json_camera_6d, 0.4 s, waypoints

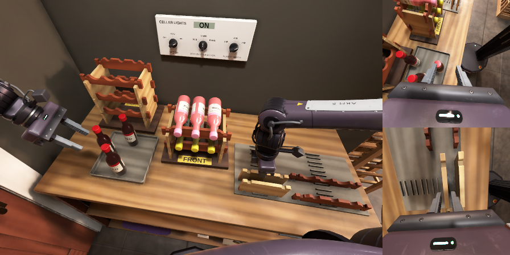R 265 161 661, 19 65 73, -17 76 -63, 23. L -338 36 541, 59 51 63, 2 77 -64, 48. Base. Head -12 50. Camera 724, 0 -64 -77
{"right": {"position": [0.265, 0.161, 0.661], "rotation": [0.967, 0.001, -0.255, -0.167, 0.756, -0.633], "gripper": 0.023}, "left": {"position": [-0.338, 0.036, 0.541], "rotation": [0.809, -0.385, -0.445, 0.018, 0.772, -0.635], "gripper": 0.048}, "base": [0.000, 0.000, 0.000], "head": [-0.211, 0.874]}

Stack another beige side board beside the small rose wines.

{"right": {"position": [0.265, 0.181, 0.686], "rotation": [0.969, 0.007, -0.248, -0.167, 0.760, -0.629], "gripper": 0.023}, "left": {"position": [-0.337, 0.036, 0.542], "rotation": [0.809, -0.385, -0.445, 0.018, 0.772, -0.636], "gripper": 0.048}, "base": [0.000, 0.000, 0.000], "head": [-0.209, 0.874]}
